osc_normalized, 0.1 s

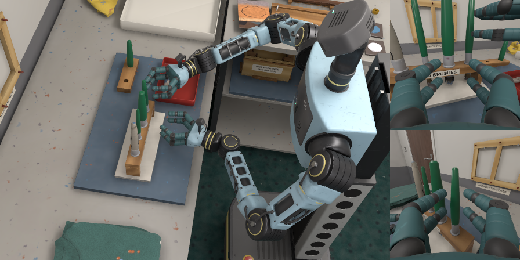R 568 -167 205, 78 62 -2, 62 -78 0, 26, tips 19 -21 130, 19 22 131, -19 22 131, -19 -23 131. L 507 -79 127, 94 -34 0, -34 -94 0, 44, tips 19 30 131, 19 -30 131, -19 -30 131, -19 30 131. Base. Camera 468 910 1469, -3 -59 -81, -100 -4 7

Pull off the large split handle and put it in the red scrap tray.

[-0.037, -0.031, 0.014, 0.013, 0.010, -0.015, 0.27, 0.000, -0.042, 0.002, 0.000, 0.037, 0.001, 0.000, 0.038, 0.000, 0.000, -0.044, 0.001, 0.018, 0.057, 0.004, 0.007, -0.010, -0.041, 0.21, 0.000, 0.000, 0.000, 0.000, 0.000, 0.000, 0.000, 0.000, 0.000, 0.000, 0.000, 0.000, 0.000, 0.000, 0.000]
